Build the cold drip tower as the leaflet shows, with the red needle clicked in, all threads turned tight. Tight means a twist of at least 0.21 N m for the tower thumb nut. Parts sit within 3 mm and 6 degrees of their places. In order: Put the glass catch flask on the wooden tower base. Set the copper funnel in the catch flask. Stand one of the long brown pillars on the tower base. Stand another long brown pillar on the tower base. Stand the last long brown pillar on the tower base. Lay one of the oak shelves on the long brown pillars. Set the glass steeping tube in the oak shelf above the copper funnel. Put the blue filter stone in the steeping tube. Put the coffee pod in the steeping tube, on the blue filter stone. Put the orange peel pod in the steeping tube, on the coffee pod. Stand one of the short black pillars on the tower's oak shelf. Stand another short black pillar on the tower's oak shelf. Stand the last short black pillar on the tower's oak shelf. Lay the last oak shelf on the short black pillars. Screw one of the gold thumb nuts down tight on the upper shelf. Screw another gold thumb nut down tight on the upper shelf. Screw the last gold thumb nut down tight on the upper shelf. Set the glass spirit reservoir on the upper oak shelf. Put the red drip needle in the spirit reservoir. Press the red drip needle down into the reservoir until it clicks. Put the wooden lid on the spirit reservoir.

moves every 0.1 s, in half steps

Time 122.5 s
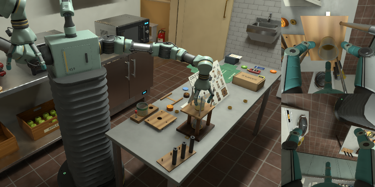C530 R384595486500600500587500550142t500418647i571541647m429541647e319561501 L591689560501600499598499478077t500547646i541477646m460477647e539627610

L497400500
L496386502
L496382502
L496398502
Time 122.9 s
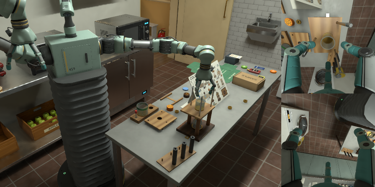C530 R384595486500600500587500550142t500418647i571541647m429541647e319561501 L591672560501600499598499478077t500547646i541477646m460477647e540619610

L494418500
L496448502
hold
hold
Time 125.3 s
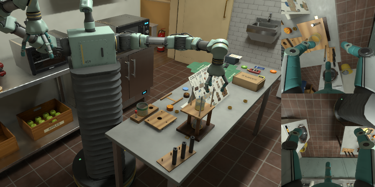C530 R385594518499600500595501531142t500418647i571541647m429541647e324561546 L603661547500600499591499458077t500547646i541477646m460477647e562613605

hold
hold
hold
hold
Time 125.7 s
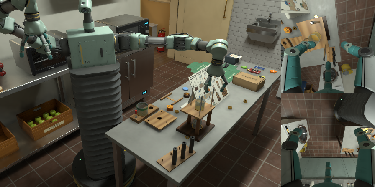C530 R384595517500600500595500531142t500418647i571541647m429541647e324561546 L602661546500600499591499458077t500547646i541477646m460477647e562613605

L497498529
L496498554
L493500591
L492500617
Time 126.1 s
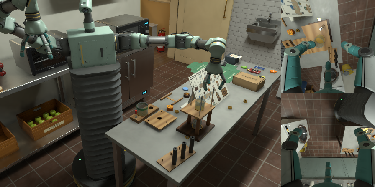C530 R384595518500600500595500531142t500418647i571541647m429541647e324561546 L602662555501600499591499458077t500547646i541477646m460477647e564614613

L491500637
L490500644
L490502644
L490504644502498501500
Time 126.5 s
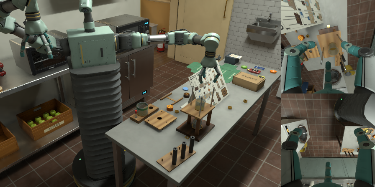C530 R384595518500600500595500531142t500418647i571541647m429541647e324561546 L600662579501600499591499458077t500547646i541477646m460477647e566616638

R496500499 L491506643
L491508643
L490508644
L490510644
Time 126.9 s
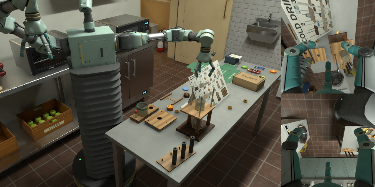C530 R384595518500600500595500531142t500418647i571541647m429541647e324561546 L599664603501600499591499459077t500547646i541477646m460477647e562618659

L492510645e458510611
L493510644e451510603
L491510643e445510598
L491510643e444506594
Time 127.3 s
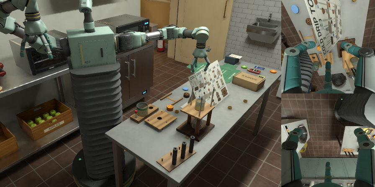C530 R384595518500600500595500531142t500418647i571541647m429541647e324561546 L598666627500600499591499459077t500547646i541477646m460477647e554620678

L491510643500498500500e442502587
L490512644e438504582
L490514644e438502576
L491518643e440502567
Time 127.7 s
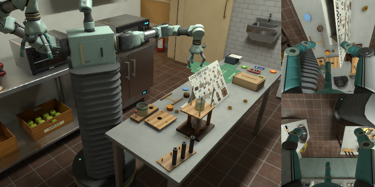C530 R384595518500600500595500531142t500418647i571541647m429541647e324561546 L597669651500600499591499460077t500547646i541477646m460477647e543620692

L493534638e442510559
L493552628e448526548
L493580607
L494602587
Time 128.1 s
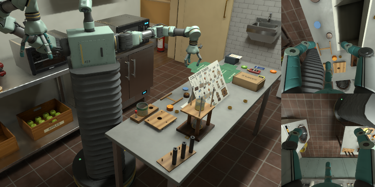C530 R384595518500600500595500531142t500418647i571541647m429541647e324561546 L596679671500600499592499460077t500547646i541477646m460477647e533624701

L495620567
L496626557501498498500e479572506
L496630551e482576500
L494630550e484578494
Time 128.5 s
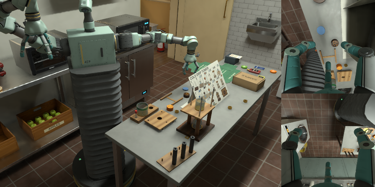C530 R384595518500600500595500531142t500418647i571541647m429541647e324561546 L596701681500600500592500460077t500547646i541477646m460477647e529635703

L494632550e486576488
L495632549500500500500e490576481
L495632549e495576475
L495626543e498574469
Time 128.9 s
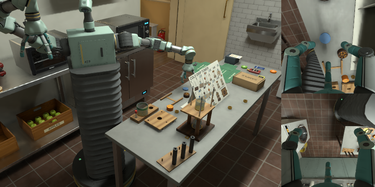C530 R384595518500600500595500531142t500418647i571541647m429541647e324561546 L595724689500600499592500461077t500547646i541477646m460477647e527648700

L496608533
L496584520501498498500
L497552510
L498526506
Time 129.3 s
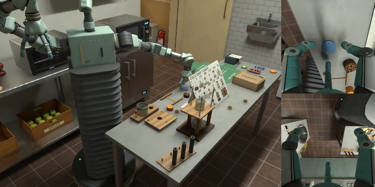C530 R384595518500600500595500531142t500418647i571541647m429541647e324561546 L595738692500600500592500461077t500547646i541477646m460477647e528657696

hold
hold
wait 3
L498496499
L500496497
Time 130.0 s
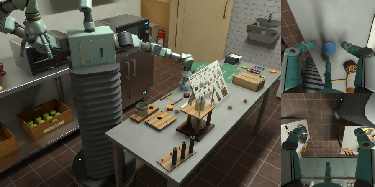C530 R384595518500600500595500531142t500418647i571541647m429541647e324561546 L595738693500600500592500461077t500547646i541477646m460477647e528657695

hold
hold
hold
L499504502500502500500t500496500i496502500m504502500
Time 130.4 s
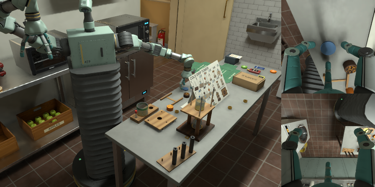C530 R384595518500600500595500531142t500418647i571541647m429541647e324561546 L595738692500600500592500461077t500547646i541477646m460477647e528657695

L500510500t500495500
L500516500t500495500i496502500m504502500
L500518500t500495500i496502500m504502500
L499516502t500495500i496502500m504502500
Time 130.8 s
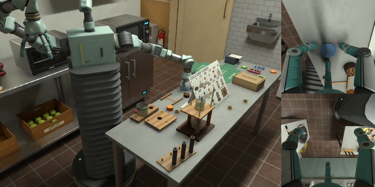C530 R384595518500600500595500531142t500418647i571541647m429541647e324561546 L595741692500600500592500460066t500540646i536480646m465479647e529659693

L497512500t500495500i496502500m504503500
Lt500495500i496502500m504503500
Lt500495500i496502500m504503500
Lt500495500i496502500m505502500
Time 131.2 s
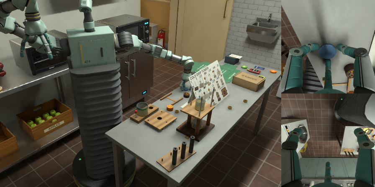C530 R384595518500600500595500531142t500418647i571541647m429541647e324561546 L595743692500600500592500460054t500534646i531482646m469483647e529660693

Lt500495500i496502500m505502500
Lt500495500i496502500m505502500
Lt500495500i496502500m504503500
L499498502t500500501i499501500m504503500
Lt500498499i497502499m504502499
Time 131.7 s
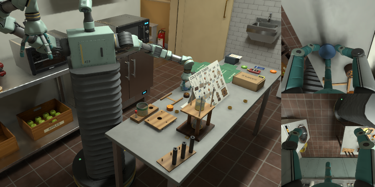C530 R384595518500600500595500531142t500418647i571541647m429541647e324561546 L595743692500600500592500460046t500530647i528483647m473485647e529660693

Lt500493497i491505497m509505497
L499496502t500488496i486508495m513508495
L499482502t500489496m514508494
L499464502i487509495
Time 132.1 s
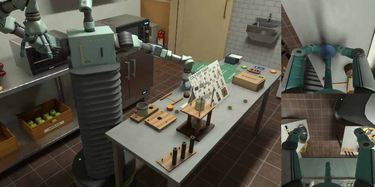C530 R384595518500600500595500531142t500418647i571541647m429541647e324561546 L595742692500600500592500460043t500528646i527484646m475485646e529659693

L499450502
L497448500m513507495e493476520
L497460500
hold
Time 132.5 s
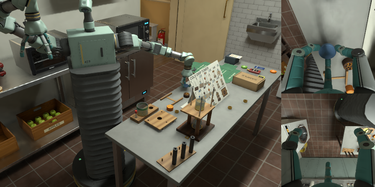C530 R384595518500600500595500531142t500418647i571541647m429541647e324561546 L595734692500600500592500460043t500528646i527484646m475485646e528655696

hold
hold
hold
L498474493
L496448483
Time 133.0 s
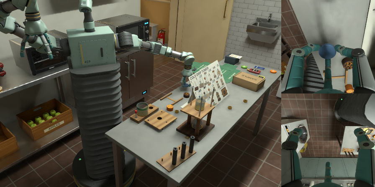C530 R384595518500600500595500531142t500418647i571541647m429541647e325561546 L596733692500600500592500461043t500528646i527484646m475485646e528655697

L496414471
L496390462e499444526
L496374455e503434524
L496368452e507432519
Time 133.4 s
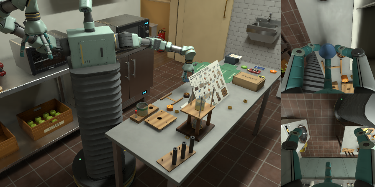C530 R384595518500600500595500531142t500418647i571541647m429541647e324561546 L595717686501600500592500460043t500528646i527484646m475485646e528646701

L495366451e511428515
L494366448e513428509
L494368442e521430500
L495372435e524430494
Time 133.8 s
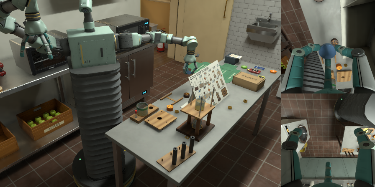C530 R384595518500600500595500531142t500418647i571541647m429541647e325561546 L595695677501600500592500461043t500528646i527484646m475485646e529634703

L494374430e531434485
L494380424e534440479
L494398408
L493420391
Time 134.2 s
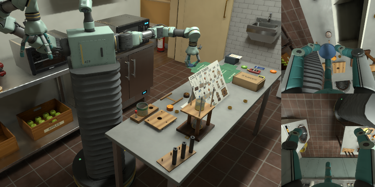C530 R384595518500600500595500531142t500418647i571541647m429541647e324561546 L595675664500600500592500461043t500528646i527484646m475485646e535623700

L492446377
L489466367e559494437
L491478363e564500428
L490480360e562500421
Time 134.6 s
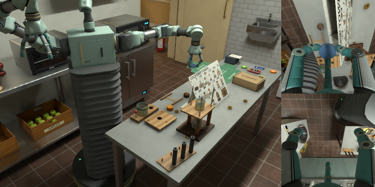C530 R384595518500600500595500531142t500418647i571541647m429541647e324561546 L594668642500600500592500460043t500528646i527484646m475485646e544621691

L490482360e563496414
L490480360e560496404
L490480360e559496397
L490480360i486508495m512508495
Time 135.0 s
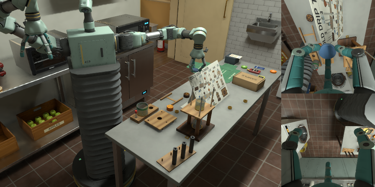C530 R384595518500600500595500531142t500418647i571541647m429541647e324561546 L593666619500600500592500460043t500528646i527484646m475485646e555620676

L490480360
L490482360
L490482360
L490484360
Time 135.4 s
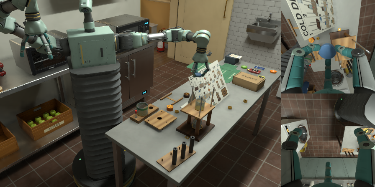C530 R384595518500600500595500531142t500418647i571541647m429541647e324561546 L592663595500600500592500461043t500528646i527484646m475486646e563618657

L490486360
L489492362
L489504365
L490522373e500494377
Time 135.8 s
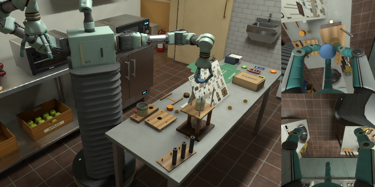C530 R384595518500600500595500531142t500418647i571541647m429541647e324561546 L592663571500600500592500461043t500528646i527484646m475486646e566617636

L491558408e500512411
L494588448
L497598482
L498584499
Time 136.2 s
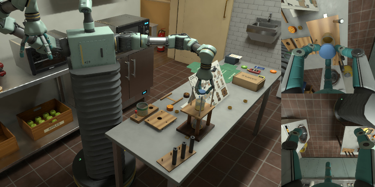C530 R384595517500600500595500531142t500418647i571541647m429541647e324561546 L591675559500600501592500460043t500528646i527484646m475486646e566620625

L497552503
L497526503
hold
hold
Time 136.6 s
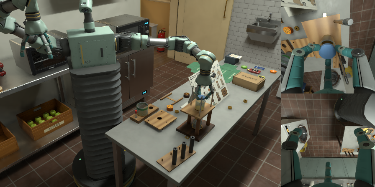C530 R384595518500600500595500531142t500418647i571541647m429541647e324561546 L591682559500600500592500460043t500528646i527484646m475486646e566622625

Li487509494m512507495
hold
hold
hold
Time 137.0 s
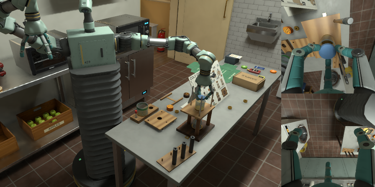C530 R384595518500600500595500531142t500418647i571541647m429541647e324561546 L591682559500600500592500460043t500529646i527484646m475486646e566623625

hold
hold
L495496503
hold
hold
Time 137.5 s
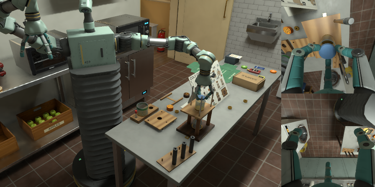C530 R384595518500600500595500531142t500418647i571541647m429541647e324561546 L591682559500600500592500460043t500529646i527484646m475486646e566623625

hold
Li488509495m513506495
hold
hold
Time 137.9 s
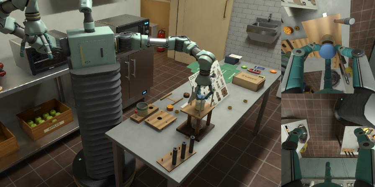C530 R384595518500600500595500531142t500418647i571541647m429541647e324561546 L591682559500600500592500460043t500528646i527485646m475485646e566623626

L499504502
L499514502
L499520502
L497518503
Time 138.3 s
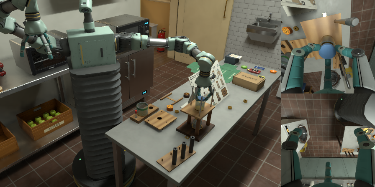C530 R384595518500600500595500531142t500418647i571541647m429541647e324561546 L591685559500600500592500461043t500528646i528485646m475485646e566623625

L496512502
hold
hold
Li487508495m511507496
hold
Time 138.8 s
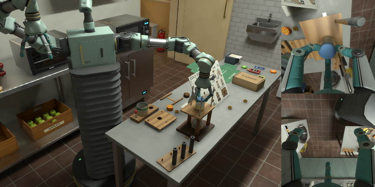C530 R384595518500600500595500531142t500418647i571541647m429541647e324561546 L591687559500600500592500460043t500529646i528485646m475485646e566624625

hold
L499498502t500494498i493504498m506504498
Lt500501500i500501500m501500500
Lt500502500i501500500m499499500
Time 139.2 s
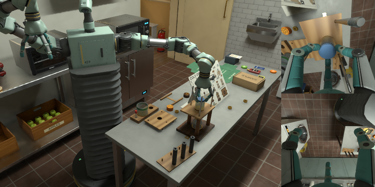C530 R384595518500600500595500531142t500418647i571541647m429541647e324561546 L591687559500600500592500460045t500530646i529485646m475485646e566624625

Lt500503500i502499500m498499500
Lt500503500i503498500m496498500
Lt500508500i507495500m492495500
Lt500514500i512492500m485492500
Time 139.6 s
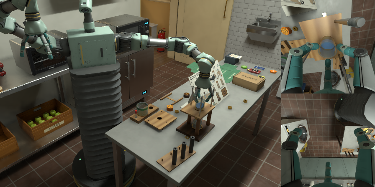C530 R384595518500600500595500531142t500418647i571541647m429541647e324561546 L591687559500600500592500460058t500537647i534481646m469482646e566624625

Lt500512500i508494500m488494500
hold
Lt500503500
hold
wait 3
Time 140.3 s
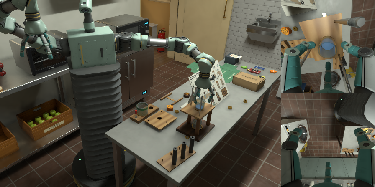C530 R384595518500600500595500531142t500418647i571541647m429541647e324561546 L591687559500600500592500460077t500547647i540477646m459477646e566624625

L496482502
L496460502
L496430502
L499400502
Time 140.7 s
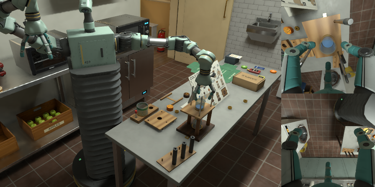C530 R384595518500600500595500531142t500418647i571541647m429541647e324561546 L591680559500600500592500460077t500547647i540477646m459477646e566622626

L497386516498496499500
L498390543500492500500
L499416578501488498500
L499450609500484500500
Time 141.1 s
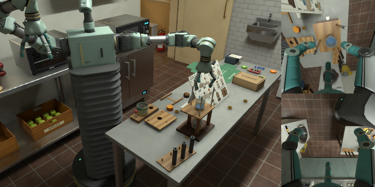C530 R384595517500600500595500531142t500418647i571541647m429541647e324561546 L591663567501600500594499465077t500547647i540477646m459477646e566617630

L500478629500480500500
L501494638500478500500
L500500639502478501500
L501504638502478501500
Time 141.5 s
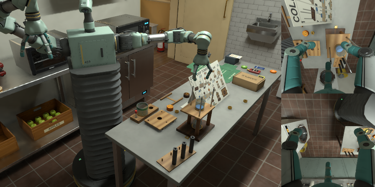C530 R384595518500600500595500531142t500418647i571541647m429541647e324561546 L592663589501600500597499477077t500547647i540477646m459477646e564618651

L499506636502478501500
L498508638500478500500
Re503498497 L498510638500478500500e456512607
L500512639500478500500e453516599
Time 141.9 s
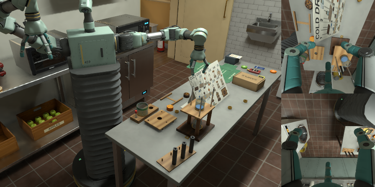C530 R384595518500600500595500531142t500418647i571541647m429541647e324561546 L592664612501600500599499489077t500547647i540477646m459477646e558619670

L501512638500478500500
L500514639502478501500
L500512639502478501500
L501512638500478500500e441506578
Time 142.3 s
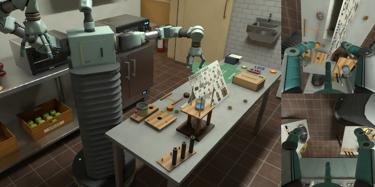C530 R384595518500600500595500531142t500418647i571541647m429541647e324561546 L592667635500600500600500502077t500547647i540477646m459477646e548621686

L499516636500478500500e438514573
L499526633500476500500
L499546618500476500500
L500578595501474498500
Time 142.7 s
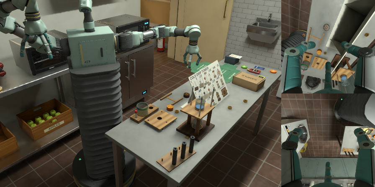C530 R384595518500600500595500531142t500418647i571541647m429541647e324561546 L592673657500600500599500516077t500547647i540477646m459477646e538624698

L500604565501476498500e468560522
L498622540503478500500e478576507
L497630521500484500500e484582497
L497634510500490500500e487582491
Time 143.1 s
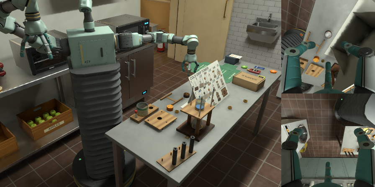C530 R384595518500600500595500531142t500418647i571541647m429541647e325561546 L592694664500600500596500528077t500547647i540477646m459477646e533635700

L496634505500494500500e489578485
L496634502e491570482
L496632502e496558480
L497630500e497558476
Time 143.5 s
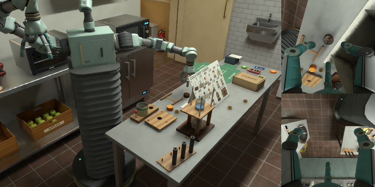C530 R384595518500600500595500531142t500418647i571541647m429541647e324561546 L592717664499600501596501530077t500547647i540477646m459477646e532647698

L499618502e496558473
L499596502
L499566502
L496536502
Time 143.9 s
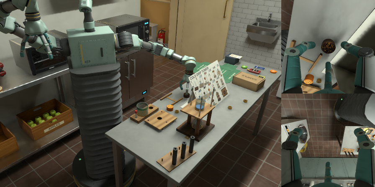C530 R384595518500600500595500531142t500418647i571541647m429541647e324561546 L592733664499600500596500529077t500547647i540477646m459477646e531655693

hold
hold
hold
hold
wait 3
